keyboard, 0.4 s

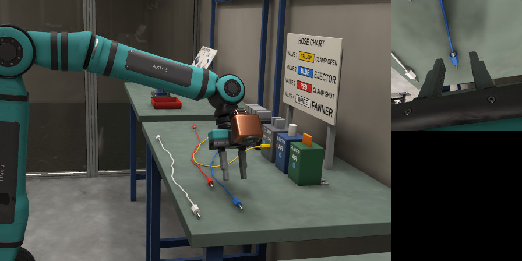R 112 401 1218, 12 91 -39, 96 0 28, 38. Camera 463, 1 23 97, 100 -3 0

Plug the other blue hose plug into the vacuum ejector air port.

> f2 s7 e1
